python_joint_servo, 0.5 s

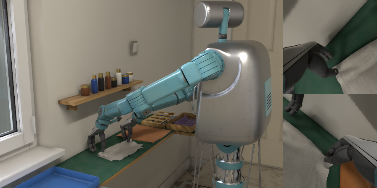R joints 52 2 -70 59 8 -66 74, 566 -23 34, 0 0 -100, 98 -18 0, 0, tips 15 39 125, 22 52 126, 4 51 126. L joints 66 14 -82 41 54 -43 32, 626 164 31, -15 1 -99, -98 10 15, 41, tips 15 -19 124, 21 -75 125, 4 -75 125. Torso joints 339. Base. Camera -347 1523 678, 46 -86 -21, -88 -47 -1
right.servo_j([0.910, 0.035, -1.228, 1.027, 0.147, -1.156, 1.295])
right.gripper.move(0.000)
right.move_thumb(0.015, 0.039, 0.125)
right.move_index(0.022, 0.052, 0.126)
right.move_middle(0.004, 0.051, 0.126)
left.servo_j([1.146, 0.248, -1.430, 0.724, 0.943, -0.755, 0.562])
left.gripper.move(0.041)
left.move_thumb(0.015, -0.019, 0.124)
left.move_index(0.021, -0.075, 0.125)
left.move_middle(0.004, -0.075, 0.125)
torso.move(0.339)
base.move(0.000, 0.000, 0.000)

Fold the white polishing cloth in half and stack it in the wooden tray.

right.move_thumb(0.016, 0.052, 0.121)
right.move_index(0.020, 0.042, 0.122)
right.move_middle(0.005, 0.047, 0.124)
left.servo_j([1.155, 0.364, -1.495, 0.958, 0.795, -0.703, 0.750])
left.gripper.move(0.059)
left.move_thumb(0.015, -0.010, 0.125)
left.move_index(0.021, -0.084, 0.125)
left.move_middle(0.004, -0.084, 0.126)
